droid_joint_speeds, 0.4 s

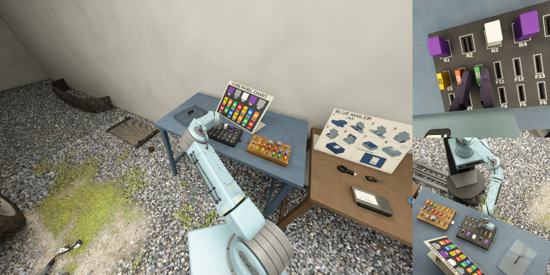R joints -25 75 -60 68 -112 -40 22, 790 -86 58, 43 -38 -82, -67 -75 0, 19. Torso joints 540. Base. Head -12 43. Camera 21 168 713, 72 -15 -68, -20 -98 0

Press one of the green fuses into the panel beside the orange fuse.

[-0.01, -0.09, -0.02, 0.06, -0.01, -0.04, -0.04, 0.74, 0.000, 0.000, 0.000, 0.000, 0.00, 0.00]
